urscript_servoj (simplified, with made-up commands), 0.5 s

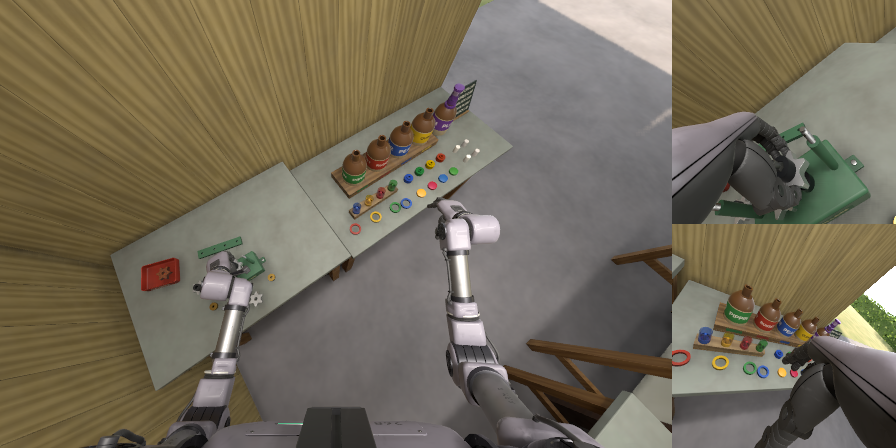R joints 5 15 100 13 -68 3, 514 -351 219, 0 0 -100, 100 0 0, 96, tips 15 -12 123, 26 105 124, 5 106 125, -16 106 122, -40 102 103. L joints -16 10 97 -17 -53 47, 375 383 108, 0 0 -100, -82 -57 1, 39, tips 14 -19 124, 23 -72 125, 5 -74 126, -13 -66 121, -32 -68 109. Torso joints 706. Base. Camera 216 0 954, 36 0 -93, 0 -100 0
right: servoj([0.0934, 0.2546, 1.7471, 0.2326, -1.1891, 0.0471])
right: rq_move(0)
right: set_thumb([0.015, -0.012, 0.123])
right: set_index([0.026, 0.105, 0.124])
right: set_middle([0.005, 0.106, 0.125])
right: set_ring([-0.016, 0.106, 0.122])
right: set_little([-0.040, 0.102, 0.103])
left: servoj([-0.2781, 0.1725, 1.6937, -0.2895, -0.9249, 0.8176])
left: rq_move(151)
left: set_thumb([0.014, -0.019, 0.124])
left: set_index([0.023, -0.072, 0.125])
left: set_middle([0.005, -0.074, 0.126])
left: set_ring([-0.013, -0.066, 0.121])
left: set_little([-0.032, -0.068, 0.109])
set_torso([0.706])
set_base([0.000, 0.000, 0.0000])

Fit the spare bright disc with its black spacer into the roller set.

left: servoj([-0.2580, 0.1565, 1.5772, -0.3281, -0.8301, 0.8521])
left: rq_move(189)
left: set_thumb([0.016, -0.035, 0.121])
left: set_index([0.022, -0.064, 0.124])
left: set_middle([0.005, -0.068, 0.124])
set_base([0.000, 0.000, 0.0001])
